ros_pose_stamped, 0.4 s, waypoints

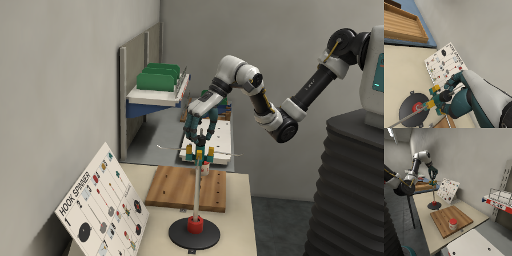R 496 -316 319, 1 0 -100, 99 -10 1, 32, tips 15 24 124, 23 70 126, 7 71 125, -10 41 62, -22 40 56. Base. Camera 1223 509 764, -60 -72 -35, -78 62 6
pose: {position: {x: 0.4962, y: -0.3157, z: 0.3193}, orientation: {x: 0.743, y: 0.670, z: 0.004, w: 0.005}}
gripper: {position: 0.0322}
thumb: {thumb_x: 0.0150, thumb_y: 0.0235, thumb_z: 0.1241}
index: {index_x: 0.0234, index_y: 0.0705, index_z: 0.1255}
middle: {middle_x: 0.0067, middle_y: 0.0709, middle_z: 0.1253}
ring: {ring_x: -0.0100, ring_y: 0.0410, ring_z: 0.0621}
little: {little_x: -0.0217, little_y: 0.0397, little_z: 0.0562}
base: {forward: 0.0000, left: 0.0000, turn_left: 0.000}

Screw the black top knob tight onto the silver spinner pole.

pose: {position: {x: 0.4944, y: -0.3152, z: 0.3200}, orientation: {x: 0.436, y: 0.900, z: 0.002, w: 0.001}}
gripper: {position: 0.0316}
thumb: {thumb_x: 0.0150, thumb_y: 0.0230, thumb_z: 0.1241}
index: {index_x: 0.0233, index_y: 0.0702, index_z: 0.1257}
middle: {middle_x: 0.0068, middle_y: 0.0705, middle_z: 0.1252}
ring: {ring_x: -0.0101, ring_y: 0.0415, ring_z: 0.0641}
little: {little_x: -0.0219, little_y: 0.0404, little_z: 0.0574}
base: {forward: 0.0001, left: 0.0000, turn_left: 0.000}
